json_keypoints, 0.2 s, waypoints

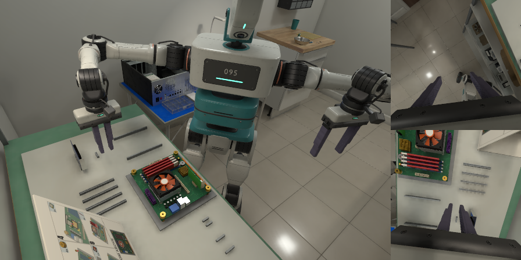R 439 -371 131, 1 0 -100, 76 -64 1, 21. L 299 368 199, 0 0 -100, 45 -89 0, 90. Base. Camera 950 28 703, -77 -13 -63, -23 97 7
{"right": {"points": [438.4, -371.0, 251.1, 423.7, -358.1, 130.9, 455.2, -384.7, 131.2]}, "left": {"points": [298.9, 367.8, 318.6, 323.7, 319.0, 198.5, 274.7, 417.0, 198.6]}, "base": [0.0, 0.0, 0.000]}

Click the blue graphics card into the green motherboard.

{"right": {"points": [437.7, -425.0, 249.4, 423.6, -412.8, 129.1, 455.2, -439.5, 129.8]}, "left": {"points": [298.7, 367.9, 318.7, 323.5, 319.2, 198.7, 274.5, 417.2, 198.8]}, "base": [0.0, -0.1, 0.000]}
